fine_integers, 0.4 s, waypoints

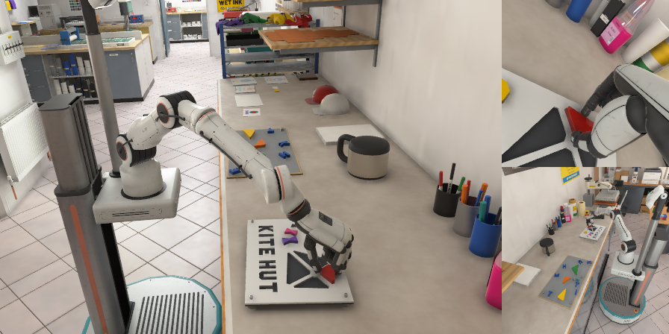R 636 -553 47, 1 -1 -100, 97 -26 1, 18, tips 21 38 177, 21 91 178, 10 64 88, -15 60 80, -31 59 73. Base. Camera 378 -1397 764, 6 90 -43, 100 -9 -4
63612,-55311,4697,24855,19049,61,1803,2147,3842,17676,2127,9148,17832,967,6402,8847,-1463,6027,7997,-3134,5949,7252,0,0,0

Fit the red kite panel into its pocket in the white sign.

63633,-55300,4927,24855,19049,65,2135,2128,3579,17682,2115,9395,17848,961,6341,8880,-1488,6035,7995,-3060,5914,7293,-5,-2,-5
